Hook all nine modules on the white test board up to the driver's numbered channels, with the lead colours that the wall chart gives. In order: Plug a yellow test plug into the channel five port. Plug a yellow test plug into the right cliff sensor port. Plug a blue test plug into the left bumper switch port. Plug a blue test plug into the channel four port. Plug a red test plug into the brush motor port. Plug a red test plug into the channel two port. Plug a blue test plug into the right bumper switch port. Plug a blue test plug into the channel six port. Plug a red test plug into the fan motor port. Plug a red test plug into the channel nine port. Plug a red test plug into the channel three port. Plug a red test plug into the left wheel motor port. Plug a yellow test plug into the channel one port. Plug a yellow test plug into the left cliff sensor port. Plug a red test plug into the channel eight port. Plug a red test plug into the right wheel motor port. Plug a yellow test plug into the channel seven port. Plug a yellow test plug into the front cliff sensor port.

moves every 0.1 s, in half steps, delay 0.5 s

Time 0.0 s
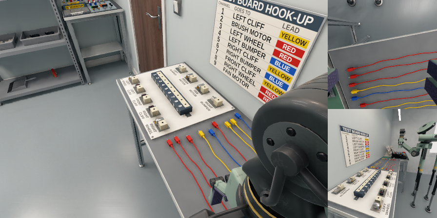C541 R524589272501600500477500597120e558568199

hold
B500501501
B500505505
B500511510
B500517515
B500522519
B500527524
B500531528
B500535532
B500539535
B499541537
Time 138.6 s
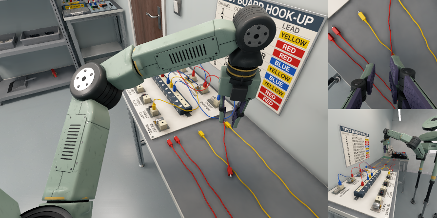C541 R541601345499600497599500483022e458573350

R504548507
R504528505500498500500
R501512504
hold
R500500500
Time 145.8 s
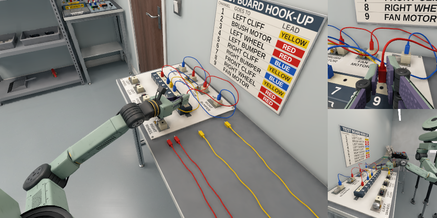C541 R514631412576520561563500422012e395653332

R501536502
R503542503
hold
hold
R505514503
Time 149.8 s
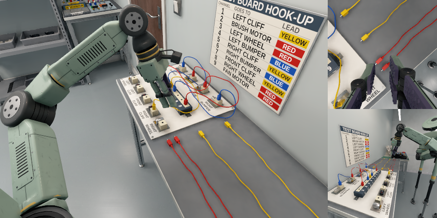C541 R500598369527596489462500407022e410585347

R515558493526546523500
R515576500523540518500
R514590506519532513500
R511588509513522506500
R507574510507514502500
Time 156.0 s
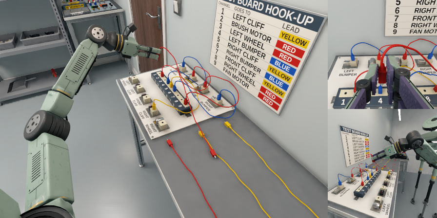C541 R484598450585540535538500408012e407612351

R543532517
R532514513
R518506509
hold
hold
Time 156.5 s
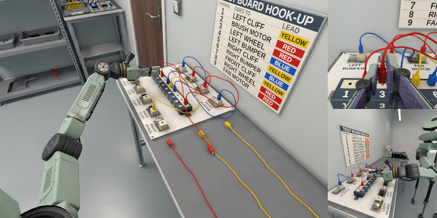C541 R486626459589523539540500409012e413635350

hold
hold
hold
hold
hold
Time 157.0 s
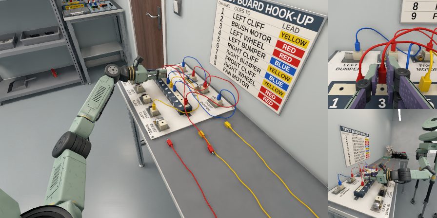C541 R491629462589523540541500409012e416635352

R501504497
R501508497
R501510497
R499508498
R500510500
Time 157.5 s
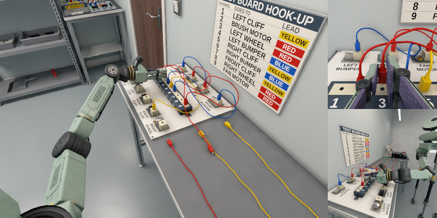C541 R491629462589523540541500409012e416635352

R500514500
R500518500
R502526499
R502530499
R502532499
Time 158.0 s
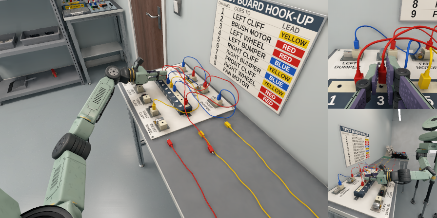C541 R491631462589523540541500409012e416636351

hold
hold
R504514501
R504504501
R504500499
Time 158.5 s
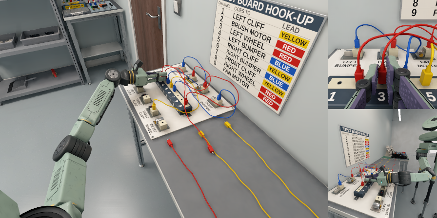C541 R491633462589521540541501409012e416638351

R504496499
hold
hold
R502496499500500500510
hold
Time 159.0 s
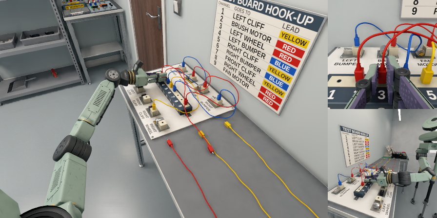C541 R491633462589523540541500409012e416638351

R502498499
hold
R490498495
R471492488
R454478481499498503500
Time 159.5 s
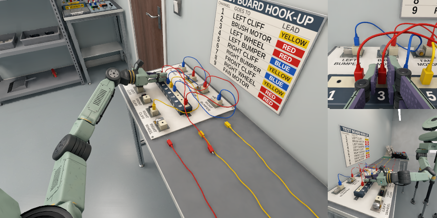C541 R491633462589524540541500409017e416637351

R444456476495498510500
R448430475492498520500
R463404476486496530500
R492400469482492535500
R518412450479484538500
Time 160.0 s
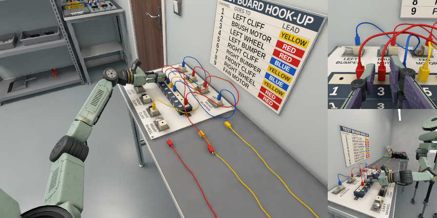C541 R486631459588524540542500409022e412638349

R536434429478476536500
R546452416479472534500
R553464409478470530500
R556474406477468526500
R558480406476468524500
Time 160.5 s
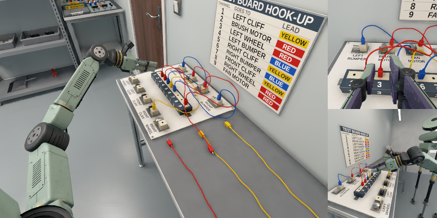C541 R481610451576550541548500412022e402614348

R560484405476470523500
R562486404474468523500e562436509
R560490407471468522500e576472526
R564492406471466520500e589492536
R562492406468464519500e595484528
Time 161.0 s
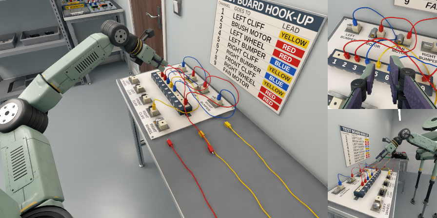C541 R494601428547575546570500428022e402587343

R558494408468464517500
R556496413465464515500
R555500417464464512500
R553502418463462510500
R550506421465462507500
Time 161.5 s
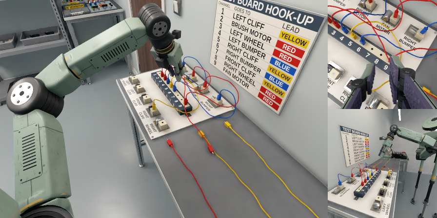C541 R508599406522590538586500449022e416578347

R548512421464460505500
R547526426463460503500
R543546431465462501500
R539568437468466498500
R529586453476472497500e491538518
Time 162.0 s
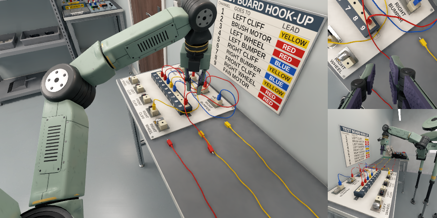C541 R521598384503599513598500480022e438571349

R519590467482478497500
R510584480491486497500
R504568492495492497500
R501548497
R500530500
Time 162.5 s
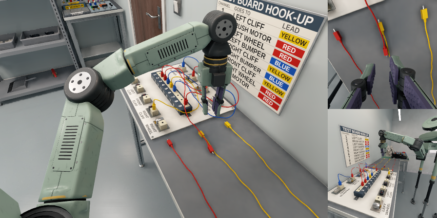C541 R533612366502598482599500515022e448578353

R500514500
R500504500500498500500
hold
hold
hold
